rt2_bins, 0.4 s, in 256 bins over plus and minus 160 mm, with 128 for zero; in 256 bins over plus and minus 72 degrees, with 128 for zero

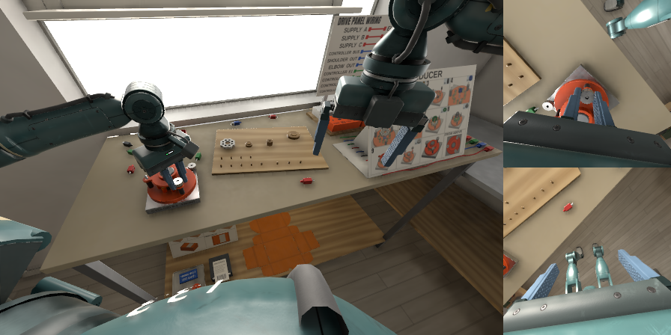R 408 -86 219, 0 0 -100, 0 -100 0, 110. L 367 288 80, 1 0 -100, -89 45 -1, 23. Base. Camera 109 21 426, 71 19 -68, 26 -97 0

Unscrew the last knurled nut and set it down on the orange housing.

0 128 128 128 128 128 128 0 128 128 128 127 129 204 167 128 128 128
